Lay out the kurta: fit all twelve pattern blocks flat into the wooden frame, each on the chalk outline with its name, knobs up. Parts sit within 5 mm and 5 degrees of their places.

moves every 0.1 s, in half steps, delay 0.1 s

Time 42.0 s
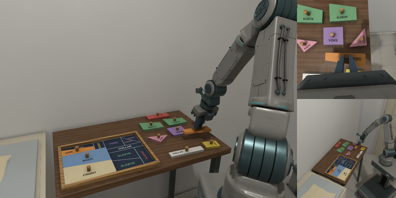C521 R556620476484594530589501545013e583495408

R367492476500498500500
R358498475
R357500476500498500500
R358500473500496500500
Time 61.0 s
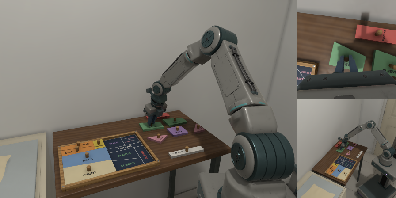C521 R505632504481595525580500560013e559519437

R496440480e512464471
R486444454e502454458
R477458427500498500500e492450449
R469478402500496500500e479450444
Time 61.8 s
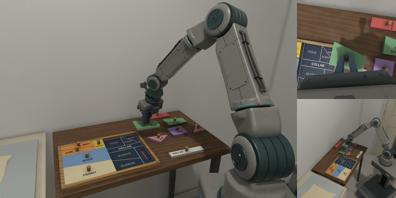C521 R497618474481595525578500562013e554500415

R465500381498496501500
R465500381498496501500
R464500383500496500500
R464500383500496500500
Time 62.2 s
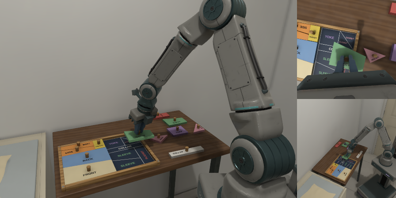C521 R490618450480595525577500564013e546494401

R466502389499496498500
R474508409
R479518433500498500500
R489528461498498501500
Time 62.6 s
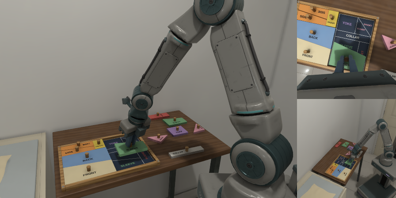C521 R484619429480595525575499566013e539492389

R496534484e468514502
R499532498e470514506
R500524500e475512502
R500512500e485506500
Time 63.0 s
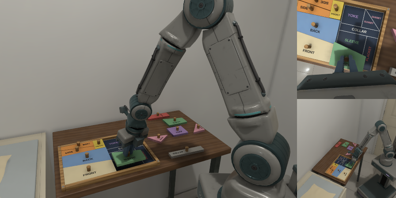C521 R483625426479595524575500566013e533494389

R500504500e496502500
hold
hold
hold
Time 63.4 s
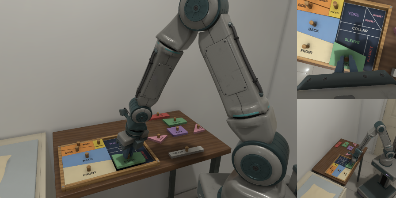C521 R483627425479595524575500566013e532495389

R501504502
R501508502
R500512500
R499512498
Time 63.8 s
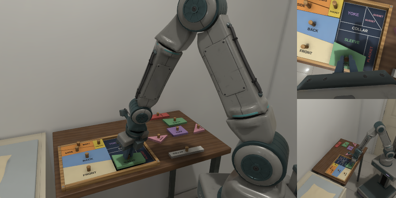C521 R483628426479595524575500566013e531495389

R499510496
R498508494
R498506494
R498506494
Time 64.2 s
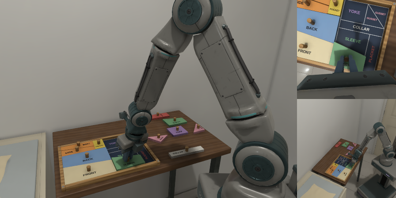C521 R482630425479595524575500566013e528496388

R499506498
R499506498500498500500
R497504499
hold
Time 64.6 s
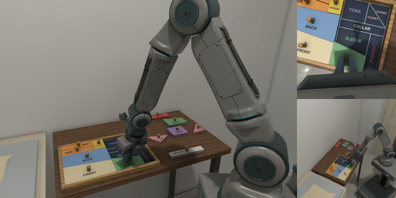C521 R482631425479595524575499567013e527497387

R497502499
hold
R500500500
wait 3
R500500500500500500511
hold
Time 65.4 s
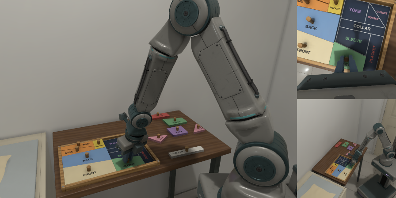C521 R482631425479595524575499567013e527497387

R500500500
hold
hold
R499488498
R500476500
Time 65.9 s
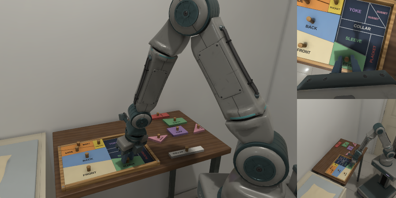C521 R482631425479595524574499567024e527497387

R506460509500504500500
R513452521500510500511
R528456549500524500500
R547468578500538500500
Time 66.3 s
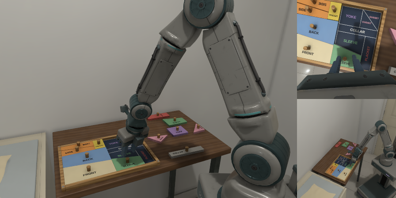C521 R485622429481595526580499560035e538492390

R562482605500550500500
R572492620501558502500
R579500626503562501500
R579500626502564499500
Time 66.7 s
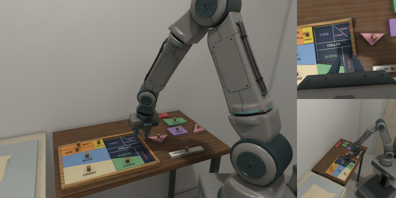C521 R499619453492595531597500525035e540494396

R578498624502562499500e502524553
R579498626502562499500
R581500625502562499500
R577500622502562499500
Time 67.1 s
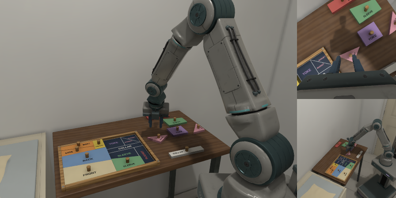C521 R515619479507595532598499480035e540499408

R577498620502562499500
R577500620502562499500
R576506618502560499500e503560576
R570514610502556499500
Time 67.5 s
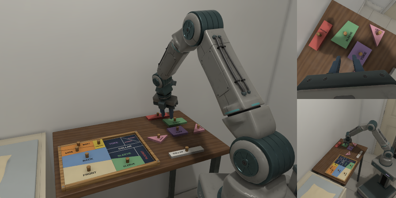C521 R530620503521594526579499439035e540510423

R557522587503544501500
R537528560503530501500
R519526531502516499500
R507520512
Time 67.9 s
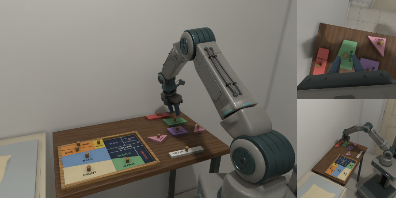C521 R539624517526594521563499422035e540520432

hold
R499502498500500500500
hold
hold
R500512500
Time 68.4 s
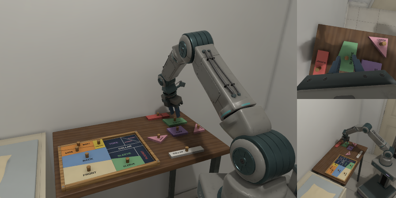C521 R539626518527594520562499421035e540522434

R500524500
R500530500
R500526500
R500516500
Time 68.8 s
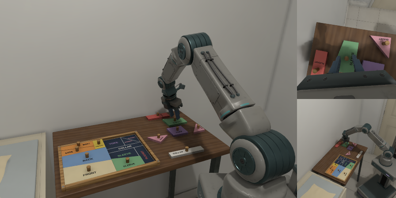C521 R539630518527594520562499421035e539524435

R500510500
hold
hold
R500500500500500500464
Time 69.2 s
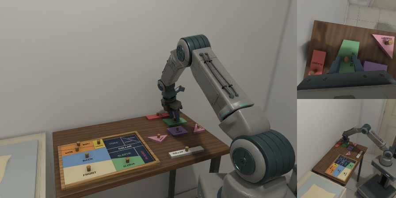C521 R539633518527594520562499422035e538526436

hold
hold
hold
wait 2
R500484500
